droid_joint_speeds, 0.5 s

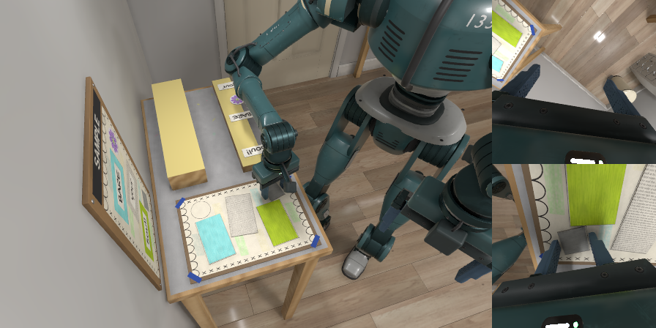R joints 37 37 -60 111 -130 96 -13, 375 -148 16, 0 1 -100, 95 -30 0, 50. L joints 104 45 -95 106 -79 92 -119, 440 180 268, 0 0 -100, 0 100 0, 110. Torso joints 429. Base. Camera 752 110 728, -44 -42 -80, -67 74 -2

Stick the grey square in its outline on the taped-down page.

[0.02, 0.01, 0.01, 0.03, 0.02, 0.03, 0.00, 0.80, 0.00, 0.00, 0.00, 0.00, 0.00, 0.00, 0.00, 0.00, 0.000, 0.000, 0.000, 0.000]
